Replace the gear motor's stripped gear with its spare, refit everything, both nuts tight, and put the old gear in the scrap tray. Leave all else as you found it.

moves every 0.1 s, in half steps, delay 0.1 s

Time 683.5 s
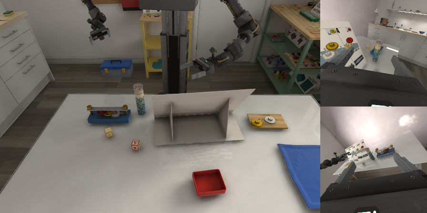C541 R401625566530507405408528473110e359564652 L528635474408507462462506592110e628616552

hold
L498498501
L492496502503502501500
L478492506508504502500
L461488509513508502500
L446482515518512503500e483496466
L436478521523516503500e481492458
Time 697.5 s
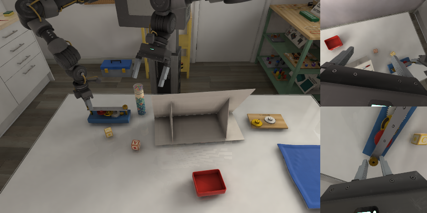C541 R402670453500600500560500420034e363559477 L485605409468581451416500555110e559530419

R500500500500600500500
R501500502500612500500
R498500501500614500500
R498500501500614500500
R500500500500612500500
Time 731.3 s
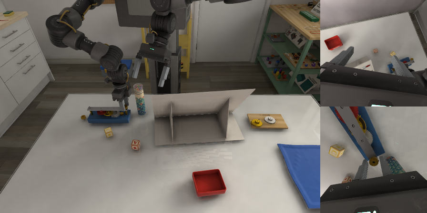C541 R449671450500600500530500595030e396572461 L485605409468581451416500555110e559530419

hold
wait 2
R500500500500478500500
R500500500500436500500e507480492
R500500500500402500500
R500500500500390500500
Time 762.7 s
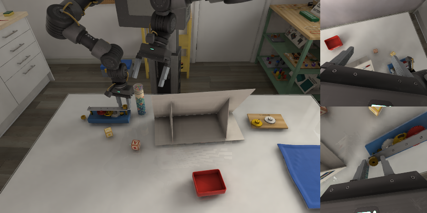C541 R449670450500600500405500530036e401562457 L485605409468581451416500555110e559530419

hold
R500500500500508500500
R500500500500544500500e498504501
R500500500500584500500
R499500503500606500500
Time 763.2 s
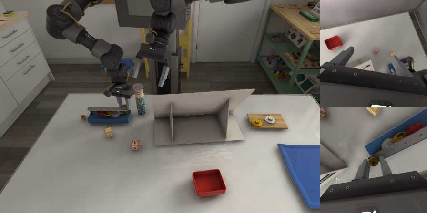C541 R449670450500600500409500541034e401562457 L485605409468581451416500555110e559530419

R499500503500608500500
R498500501500610500500
R500500500501610502500e493524508
R500500500501610502500
R502500499500604500500
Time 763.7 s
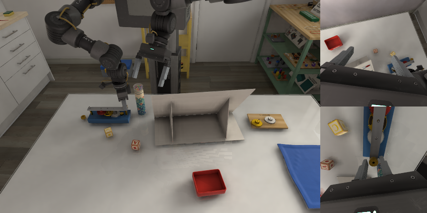C541 R449670450500600500481500598034e397569459 L485605409468581451416500555110e559530419

R500500500500566500500
R498500501500526500500
hold
R501500502500500500487
hold
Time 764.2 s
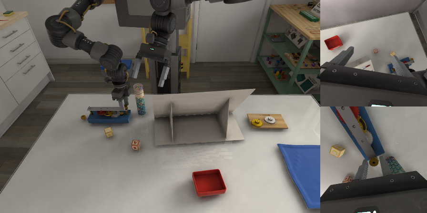C541 R449670450500600500530500595034e396573461 L485605409468581451416500555110e559530418

R500500500
hold
hold
hold
R500500500500492500495e502492496
R500500500500456500500e508486493
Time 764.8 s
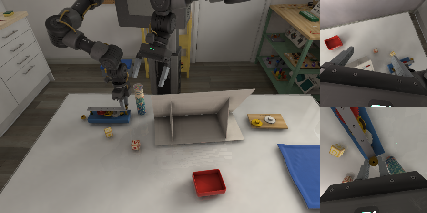C541 R449670450500600500530500595025e396573461 L485605409468581451416500555110e559530419

R500500500500416500500
R500500500500396500500
R500500500500390500500e510472490
R500500500500390500500
R500500500500390500500
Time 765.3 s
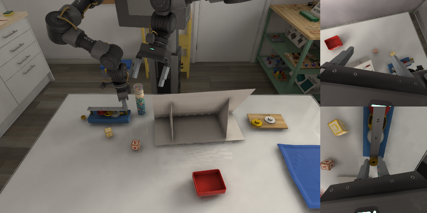C541 R449670450500600500463500593025e398568459 L485605409468581451416500555110e559530419

R500500500500390500500e513470490
R500500500500396500515
R500500500500434500509
hold
hold
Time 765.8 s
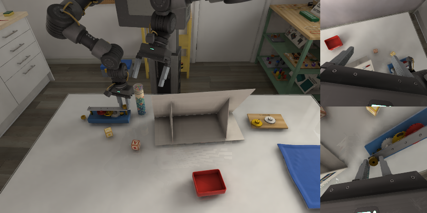C541 R449670450500600500405500532039e402562456 L485605409468581451416500555110e559530418

hold
hold
R500500500500508500500
R500500500500544500500
R500500500500582500500e490518506
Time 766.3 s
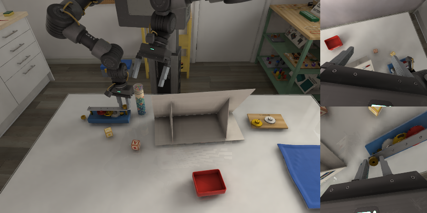C541 R449670450500600500405500532034e401562456 L485605409468581451416500555110e559530418

R498500501500606500500
R498500501500610500500
R500500500500610500500
R501500502500610500500e491520508
R501500502500610500500
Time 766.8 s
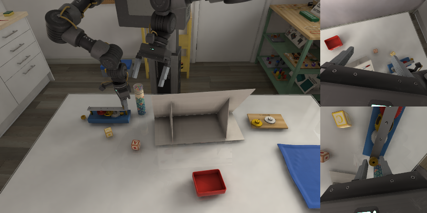C541 R449670450500600500463500593034e398568459 L485605409468581451416500555110e559530419

R500500500500602500500
R500500500501566502500
hold
R500500500500504500500
hold
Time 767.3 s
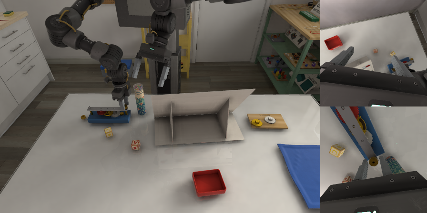C541 R449670450500600500530500595034e396572460 L485605409468581451416500555110e559530419

hold
R500500500500500500487
hold
hold
hold
hold
